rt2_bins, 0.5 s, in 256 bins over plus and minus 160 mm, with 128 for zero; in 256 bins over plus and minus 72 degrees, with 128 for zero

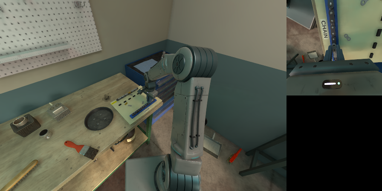R 537 36 61, 1 0 -100, 80 60 1, 13. Base. Camera 5 141 643, 71 -8 -70, -11 -99 0

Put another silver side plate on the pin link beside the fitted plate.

0 127 128 124 128 128 128 255 128 128 128
